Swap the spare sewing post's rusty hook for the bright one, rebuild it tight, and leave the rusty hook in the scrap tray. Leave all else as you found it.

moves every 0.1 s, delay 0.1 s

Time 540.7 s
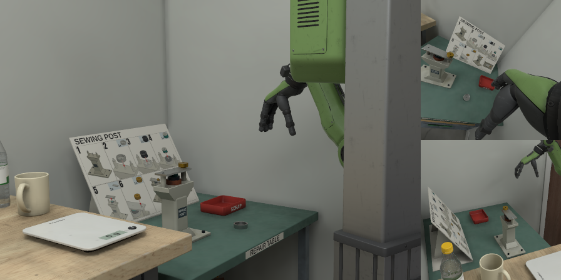C508 R545550620500600500442500582096t515488623i521606624m504606625r487607622e588558566

hold
Rm500498500
Ri498500500m500481499r500489501
Ri496500500m500456485r500458494
Ri495500500m502446462r502437467
Rm502461457r503452448
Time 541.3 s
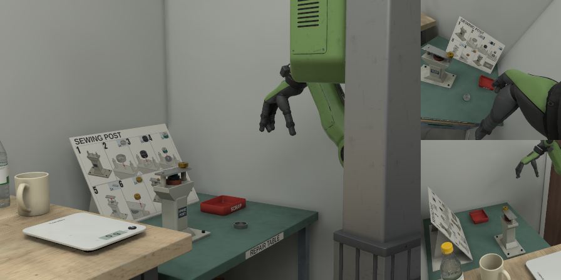C508 R545550620500600500442500582091t515488623i519605624m504582622r487588622e588558566

Ri498500500m502485471r502481459
Rm501496488r501497481
Rm500499494r500499493
Rm500500496r500500495
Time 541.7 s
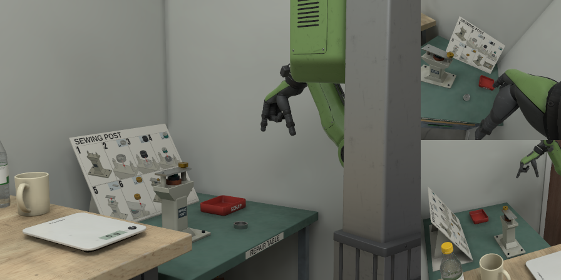C508 R545550620500600500442500582072t515488623i515605624m506544579r490540571e588558566

B500500503
B500500511
B500500523
R499500500 B500500536
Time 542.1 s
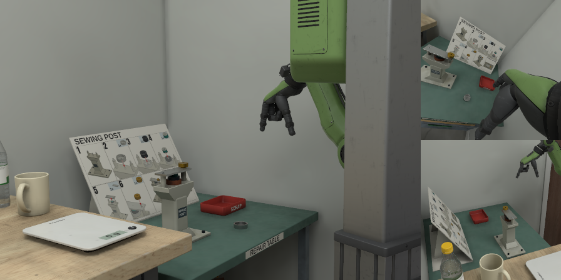C508 R544550620500600500441500581072t515488623i515606624m506544575r490540566e587558566

B500500546
B500500555
B500500562
R499500499 B500500569
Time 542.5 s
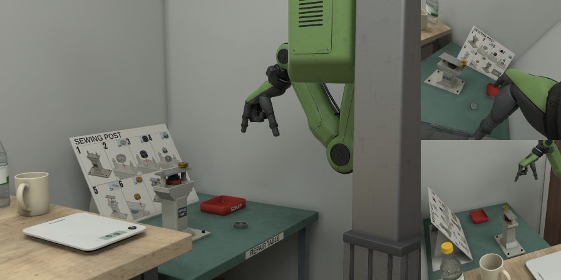C508 R530550615500600500431500573072t515488623i515606624m506544575r490540566e580558567

B500500573
B500500576
B500500578
B500500578
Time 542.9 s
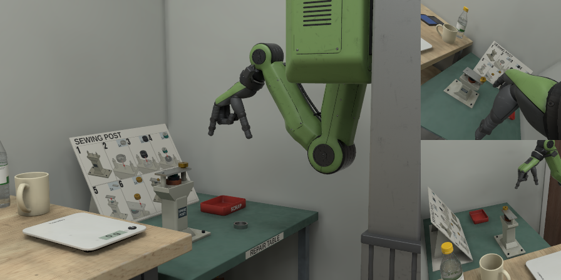C508 R512550606500600500419500558072t515488623i515606624m506544575r490540566e569558568

B500500576
B500500572
B500500566
B500500558
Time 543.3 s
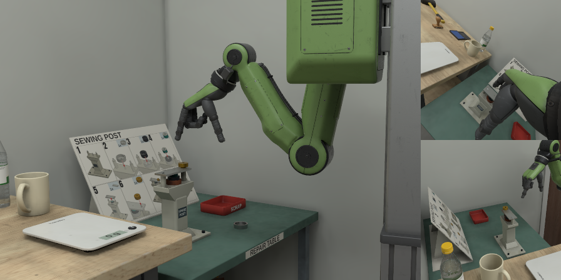C508 R491550587500600500407500536072t515488623i515606624m506544575r490540566e557558566

B500500549
B500500539
B500500529
R501500501 B500500518
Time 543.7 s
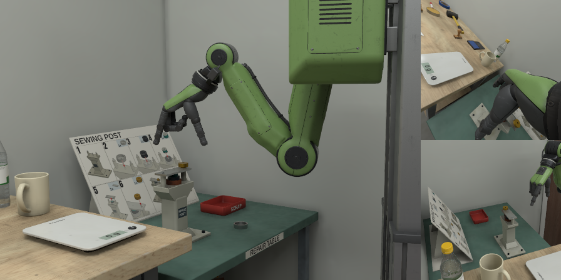C508 R480550574500600500402500521072t515488623i515606624m506544575r490540566e549558563

B498500507
B489500501
B475500499
B463500499
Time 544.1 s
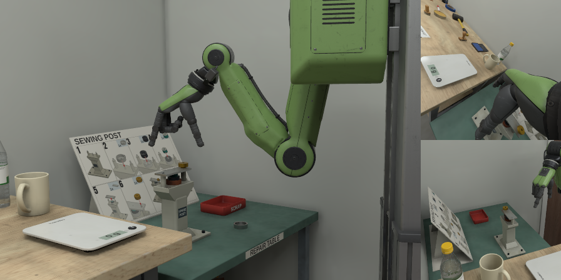C508 R479550571500600500402500518072t515488623i515606624m506544575r490540566e550558562

B461500500
B469500500
B484500500
hold
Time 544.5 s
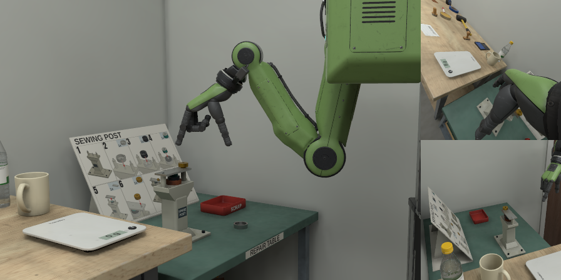C508 R497550568500600500402500518072t515488623i515606624m506544575r490540566e565558560

hold
hold
hold
hold
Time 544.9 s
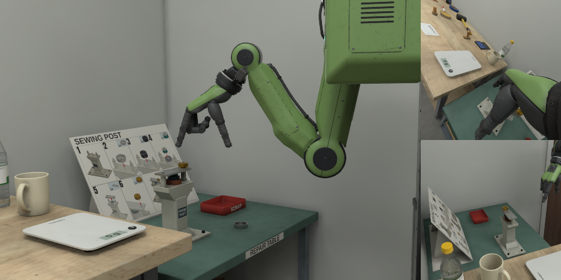C508 R495551568500600500402500518072t515488623i515606624m506544575r490540566e565558560

hold
hold
hold
hold
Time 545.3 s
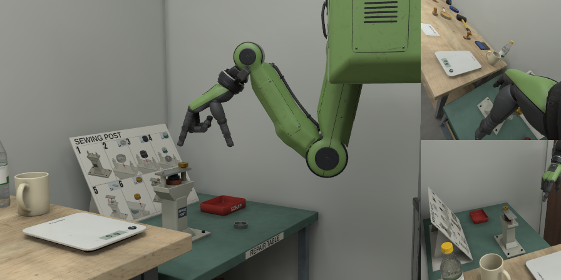C508 R496550568500600500402500518072t515488623i515606624m506544575r490540566e565558560

R491502509501503504500t500503501i500497501
R479505519503506508500t500511502i500489502
R472507528504508511500t500511501i500489501
R472505533504508514500t500512500i500487500
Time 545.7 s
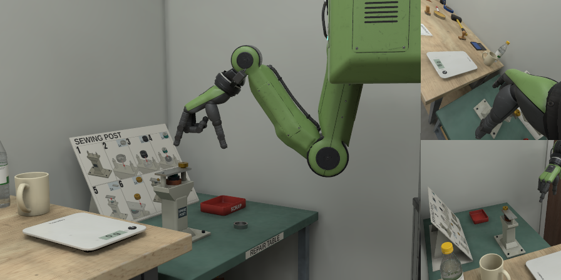C508 R492551572495600502403494522065t515492624i515600625m506544575r490540566e567558563

R477500535505507516500t500509500i500489500
R483494535505506517500t500511500i500488500
R489489537505507516500t500512500i500488500
R494486539503507514500t500510500i500488500
